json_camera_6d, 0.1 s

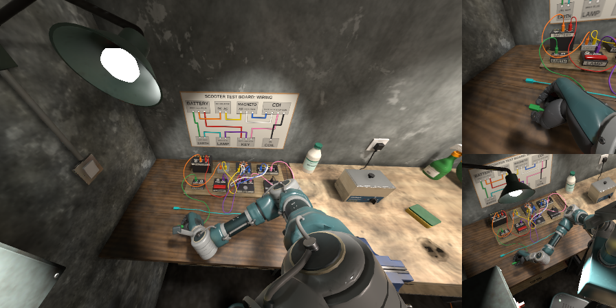R -221 326 695, -67 52 53, 8 -66 74, 7, tips 15 31 124, 15 63 125, 6 43 74, -10 40 66, -22 39 60. Base. Camera 719, 0 -75 -66
{"arm": {"position": [-0.221, 0.326, 0.695], "rotation": [-0.742, -0.537, -0.403, 0.077, -0.664, 0.743], "gripper": 0.007, "thumb": [0.015, 0.031, 0.124], "index": [0.015, 0.063, 0.125], "middle": [0.006, 0.043, 0.074], "ring": [-0.010, 0.040, 0.066], "little": [-0.022, 0.039, 0.060]}, "base": [0.000, 0.000, 0.000]}

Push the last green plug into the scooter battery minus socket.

{"arm": {"position": [-0.222, 0.324, 0.696], "rotation": [-0.742, -0.537, -0.403, 0.077, -0.664, 0.743], "gripper": 0.008, "thumb": [0.015, 0.030, 0.125], "index": [0.014, 0.063, 0.126], "middle": [0.006, 0.043, 0.074], "ring": [-0.010, 0.040, 0.066], "little": [-0.021, 0.039, 0.060]}, "base": [0.000, 0.000, 0.000]}
